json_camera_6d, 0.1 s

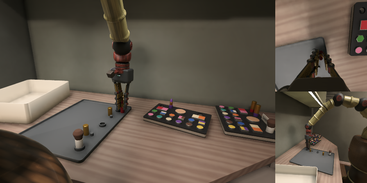R -73 66 783, -3 95 31, 87 17 -46, 17. Base. Camera 350, 2 -95 -31
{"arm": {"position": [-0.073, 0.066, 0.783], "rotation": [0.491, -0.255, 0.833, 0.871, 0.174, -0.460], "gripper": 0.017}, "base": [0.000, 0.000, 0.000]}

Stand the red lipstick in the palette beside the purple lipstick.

{"arm": {"position": [-0.064, 0.049, 0.780], "rotation": [0.491, -0.256, 0.833, 0.871, 0.175, -0.460], "gripper": 0.011}, "base": [0.000, 0.000, 0.000]}
